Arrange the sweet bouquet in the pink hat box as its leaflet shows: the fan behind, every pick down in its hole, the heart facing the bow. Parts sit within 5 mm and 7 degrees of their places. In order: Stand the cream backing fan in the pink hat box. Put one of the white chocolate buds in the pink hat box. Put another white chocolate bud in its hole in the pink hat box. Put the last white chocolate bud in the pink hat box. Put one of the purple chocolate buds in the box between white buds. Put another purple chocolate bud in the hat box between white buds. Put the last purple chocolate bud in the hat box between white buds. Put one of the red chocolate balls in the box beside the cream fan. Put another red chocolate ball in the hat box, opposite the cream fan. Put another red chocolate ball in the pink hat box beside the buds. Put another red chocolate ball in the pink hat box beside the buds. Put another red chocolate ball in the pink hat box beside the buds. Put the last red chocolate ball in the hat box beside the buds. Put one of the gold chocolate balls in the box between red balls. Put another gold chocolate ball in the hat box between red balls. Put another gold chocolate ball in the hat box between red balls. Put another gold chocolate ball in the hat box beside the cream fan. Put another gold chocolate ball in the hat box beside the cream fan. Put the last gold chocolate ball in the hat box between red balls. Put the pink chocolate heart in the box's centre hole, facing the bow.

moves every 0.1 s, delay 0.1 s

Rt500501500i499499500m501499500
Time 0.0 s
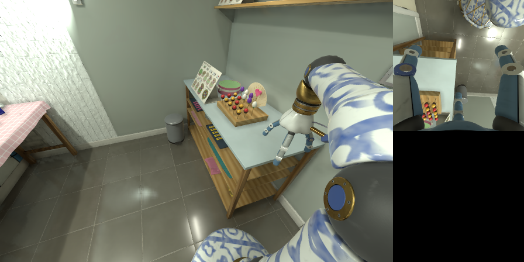C540 R576591335500600500401500512142t500418647i571541647m429541647e545536261

Rt500502500i495497501m505497501
Rt500520506i482489506m518489506
Rt500523506i482490505m518490505
Rt500521505i481489504m519489504
Rt500512502i481489502m515492502
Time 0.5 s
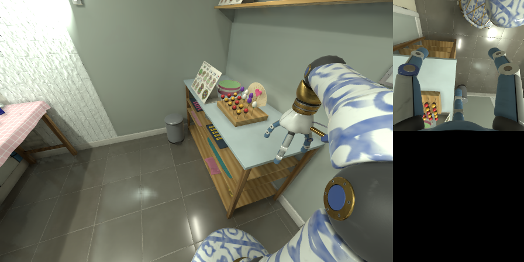C540 R576591335500600500401500512111t500437652i555532652m445532652e545536261

Rt500508500i481489501m512493500
Rt500507499i481489499m509495499
Rt500506499i482490498m507496499
Rt500509498i486492497m506496498
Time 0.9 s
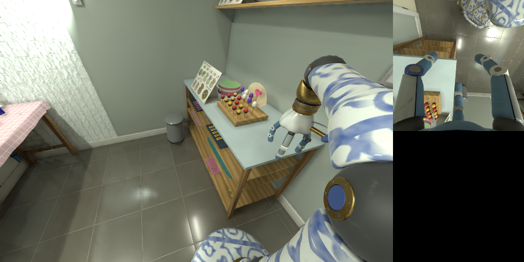C540 R576591335500600500401500512076t500449652i534519652m459524652e545536261

Rt500511497i489494496m506497498
Rt500511497i493496497m505497498
Rt500511496i495497497m505497498
Rt500507497i497498498m505497497
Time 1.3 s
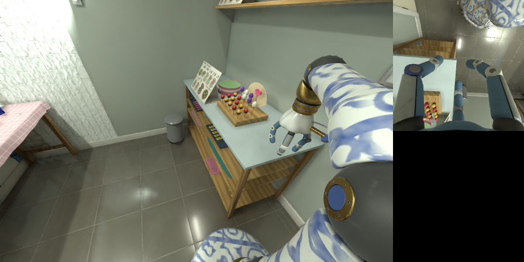C540 R576591335500600500401500512053t500461649i521512648m466520650e545536261

R500498500
R500494500e500494500
R500488500m501499499e500487500
R500482500e500481500
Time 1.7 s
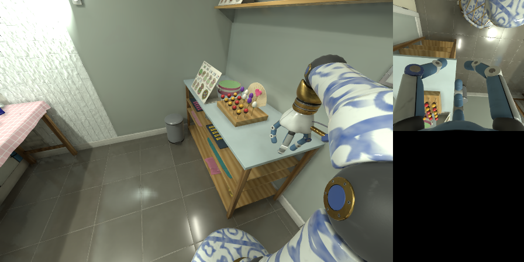C540 R576591335500600500401500512044t500466647i519511647m470517647e545535261

R500478500e500479500
R500473500e500478501
R500473500e500478501
R500476500e500478500
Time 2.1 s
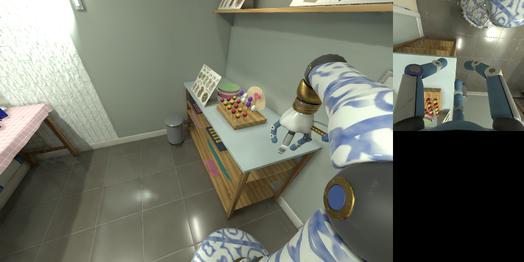C540 R576590335500600500401500512043t500466647i519511647m471517646e545536261

R500479500e500478500
R500478500e500478500
R500478500e500479500
R500479500e500479500
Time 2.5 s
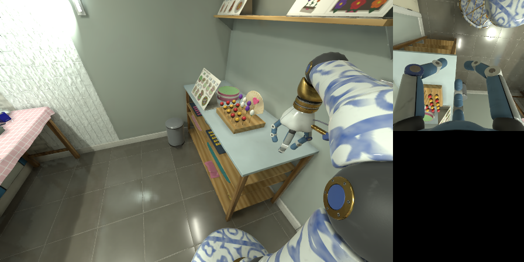C540 R576589336500600500401500512043t500466647i519511647m471517646e545535261

R500479500e500479500
R500479500e500479500
R500479500e500479500
R500480500e500479500
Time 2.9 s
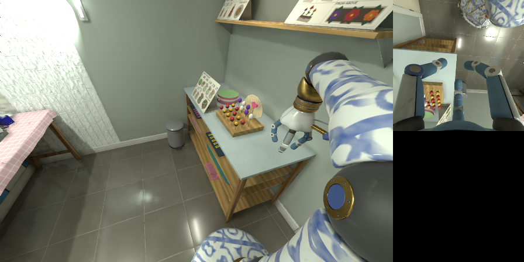C540 R576589336500600500401500512043t500466647i519511647m471517646e545535261

R500479500e500479500
R500479500e500479500
R500479500e500478500
R500480500e500478500
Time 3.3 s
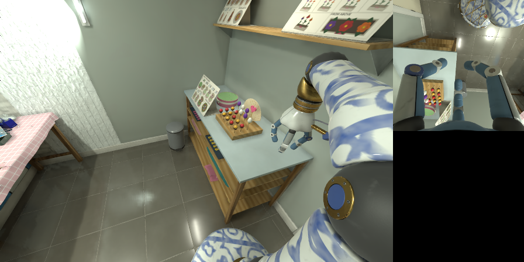C540 R576589336500600500401500512043t500466647i519511647m471517646e545535261

R500482499e500478499
R500486499e500481499
R500492500e500489500
hold
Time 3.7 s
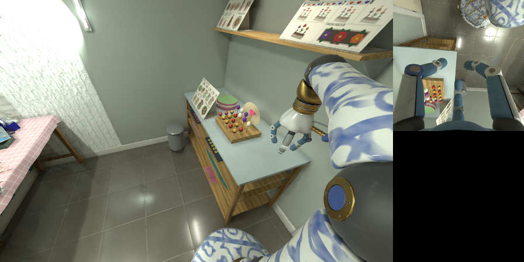C540 R576591335500600500401500512043t500466647i519511647m471517646e545535261

hold
hold
hold
hold
B501502498
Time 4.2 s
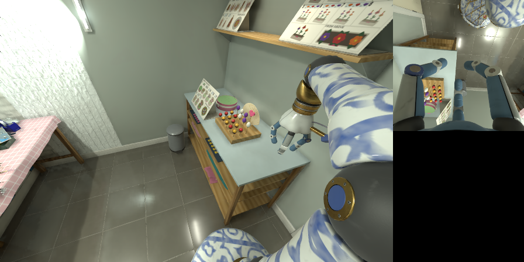C540 R576591335500600500401500512043t500466647i519511647m471517646e545536261

B504506496
B507511493
B509514490
B511518486
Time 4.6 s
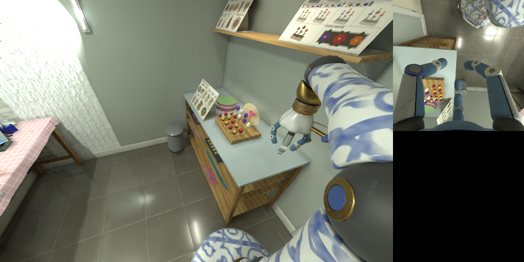C540 R576591335500600500401500512043t500466647i519511647m471517646e545536260

B514522484
B517527481
B519530478
B522534475
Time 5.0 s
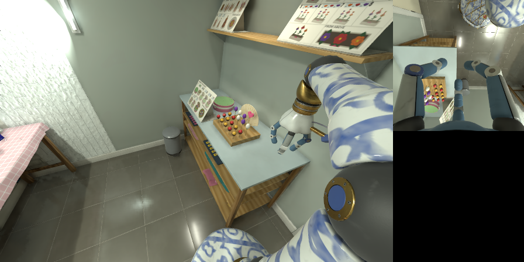C540 R576591335500600500401500512043t500466647i519511647m471517646e545536260

B524537473
B527541470
B528543469
B531547466
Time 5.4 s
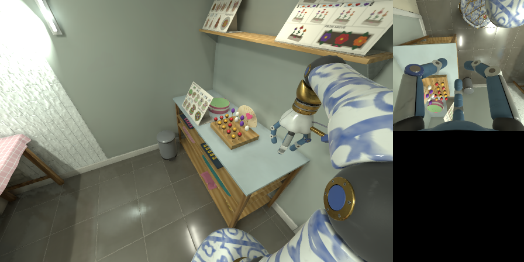C540 R576591335500600500401500512043t500466647i519511647m471517646e545536261

B532549464
B534552462
B536555460
B538557458
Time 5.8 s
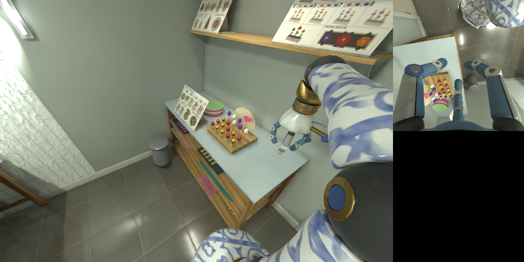C540 R576591335500600500401500512043t500466647i519511647m471517646e547536259

B539558457
B540560456
B542562454
B543564454
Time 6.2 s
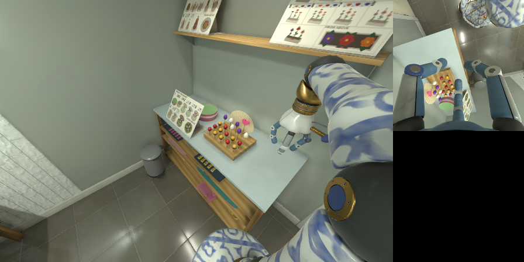C540 R576591335500600501401500512043t500466647i519511647m471517646e545536261

B542563454
B544565452
B543564452
B544566452
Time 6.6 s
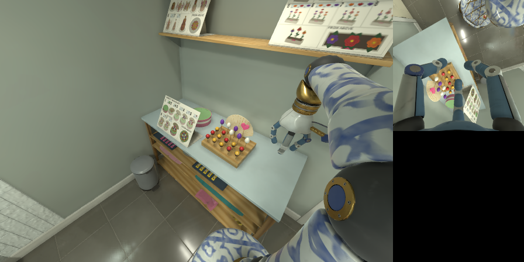C540 R576591335500600500401500512043t500466647i519511647m471517646e545536261

B544566452
B544565452
B543563453
B542563454
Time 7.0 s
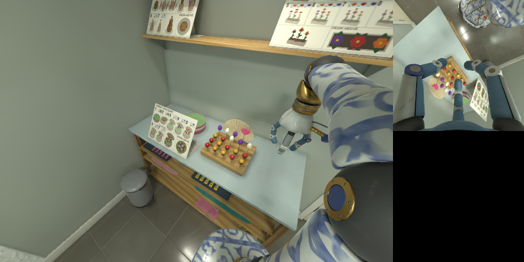C540 R576591335500600500401500512043t500466647i519511647m471517646e548536258

B542563454
B541561455
B540559457
B539558457
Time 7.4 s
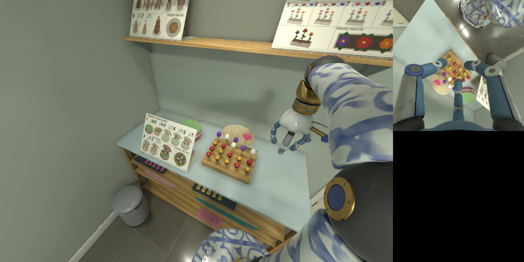C540 R576591335500600500401500512043t500466647i519511647m471517646e545536261

B537555459
B535553461
B533551463
B532549465
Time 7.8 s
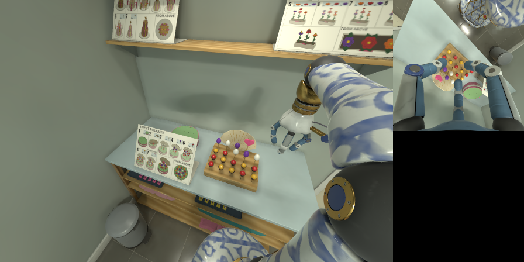C540 R576591335500600500401500512043t500466647i519511647m471517646e545536261

B530546467
B528543468
B525538471
B523536474
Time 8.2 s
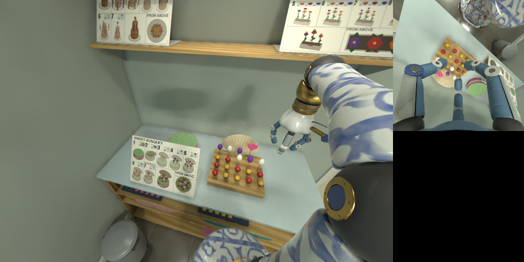C540 R576591335500600500401500512043t500466647i519511647m471517646e545536261

B521533477
B519529479
B516525482
B513521485
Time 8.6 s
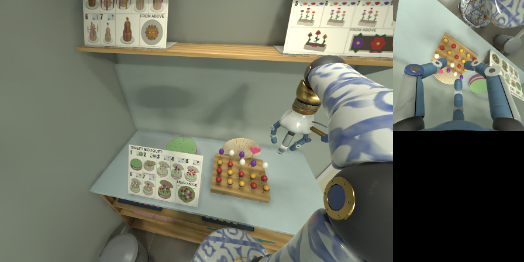C540 R576591335500600500401500512043t500466647i519511647m471517646e545536260

B511517488
B508513491
B505509494
B503505496
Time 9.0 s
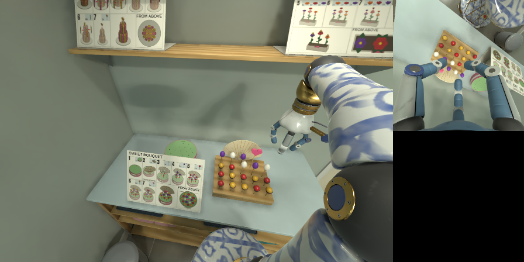C540 R576591335500600500401500512043t500466647i519511647m471517646e545536260

hold
hold
hold
hold
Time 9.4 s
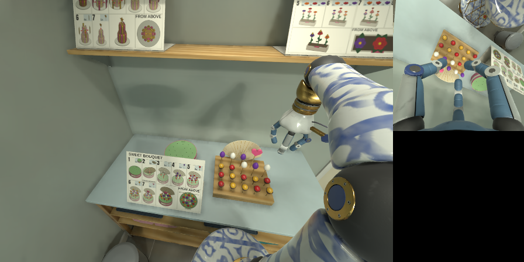C540 R576591335500600500401500512043t500466647i519511647m471517646e545536261

hold
R500500501
R500498506500499500500
R501497512501498500500
R502503520502497501500
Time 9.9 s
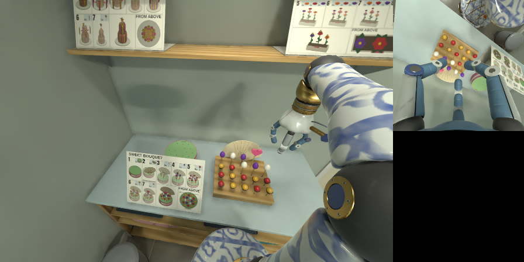C540 R576590337500600501401500512043t500466647i519511647m471517646e546536263

R502512525502497501500
R502521531503495502500
R503526535505493502500
R504531539506492502500
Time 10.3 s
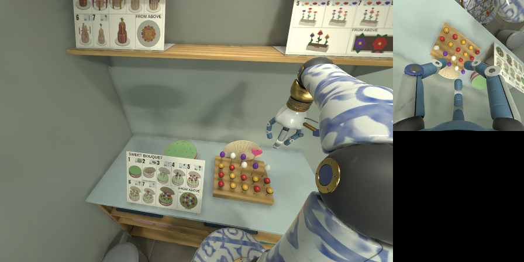C540 R577596348498600504400498505043t500466647i519511647m471517646e550538272

R503533540507491502500
R503535541507489502500
R503535541508489502500
R504536541509489502500
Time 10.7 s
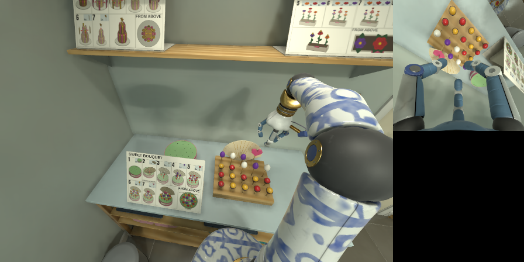C540 R578608363494599510400495493043t500466647i519511647m471517646e553541281

R504536541509489501500
R504535541509490501500
R503535540508490501500
R503534539508491501500
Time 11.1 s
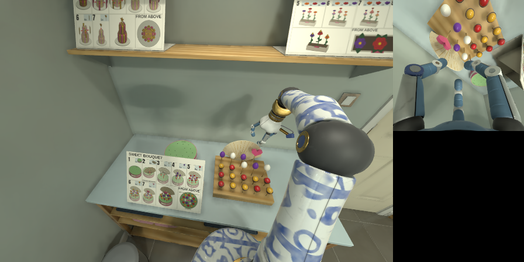C540 R579623381490598519403494477043t500466647i519511647m471517646e559548293

R504533536507493500500
R503528531506495500500
R502524526505496500500
R502518519504497500500
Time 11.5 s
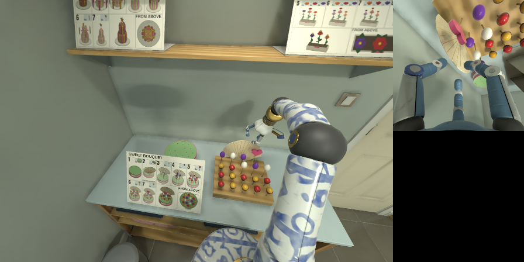C540 R580638397486595526406496465043t500466647i519511647m471517646e566559306

R501513513
R501507506
R500502502
hold
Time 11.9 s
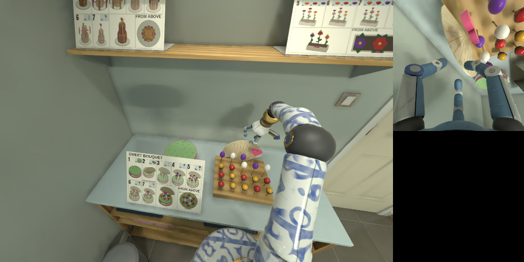C540 R581642402485595528407496463043t500466647i519511647m471517646e567562309

hold
hold
R497508501500499500500
R495517502
R495523502
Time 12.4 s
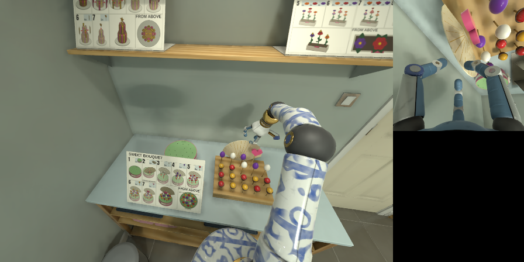C540 R580645402485595528407497463043t500466647i519511647m471517646e567563310

R498524501
R499520497501500499500
R499513494
R499506495
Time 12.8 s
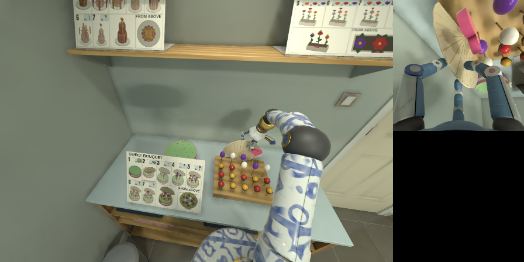C540 R579654402485595529407497462043t500466647i519511647m471517646e568564310

hold
hold
hold
Ri496498501
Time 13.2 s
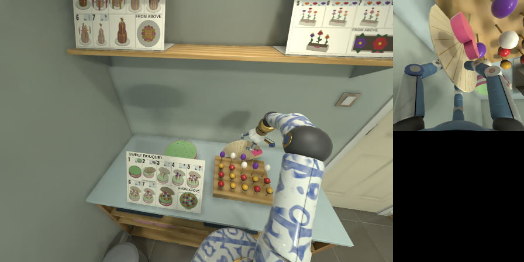C540 R579654401486595529407498462043t500466647i519511647m471517646e568564311

Ri491495496
Ri491495496
Ri491495496
Ri491495495
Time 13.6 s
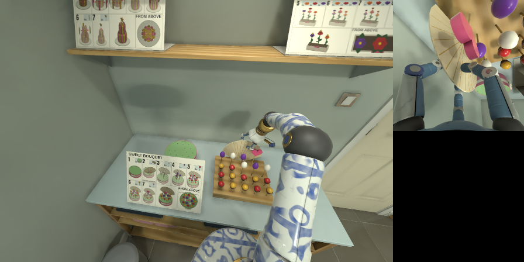C540 R579654401486595529407498462037t500466647i510506644m471517646e568564311

Ri492495495
Ri492495494
Ri492495494
Ri492496494
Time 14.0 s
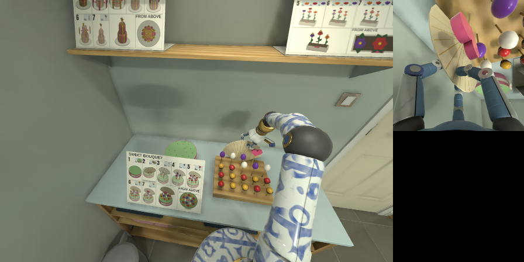C540 R579654401486595529407498462029t500466647i501500638m471517646e568564311

Ri492496493
Ri492496493m500501500
Rt500499500i493496493m501502500
R500498500i493496493m503503500
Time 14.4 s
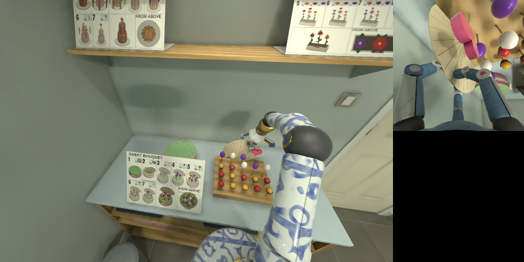C540 R579655401486595529407498462032t500466647i497498635m469516647e568564311

R500492500i493496493m504504500
R500485500t500501499m506505500
R500477500t500503499m506505500
R499471501
